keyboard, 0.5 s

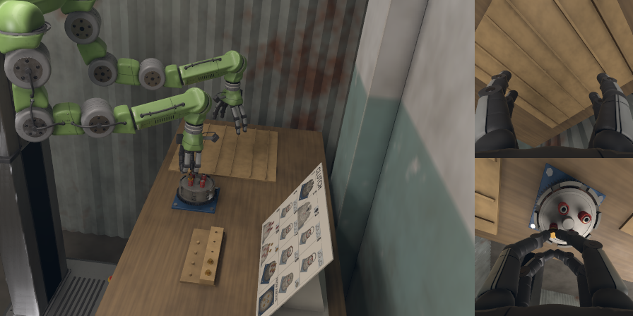R -102 873 1365, -9 100 -3, 32 0 -95, 6, tips 18 -12 146, 18 10 147, -18 6 146, -18 -6 146. L 35 853 1700, 0 100 0, -64 0 77, 126, tips 18 76 146, 18 -76 146, -18 -71 147, -18 72 147. Base. Camera 975, 4 51 86, 100 -8 0

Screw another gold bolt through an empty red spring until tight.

R> d5 w16 e60 x6 thumb 0 1 -1 index 0 -3 -1 middle 0 -2 -1 ring 0 3 -1
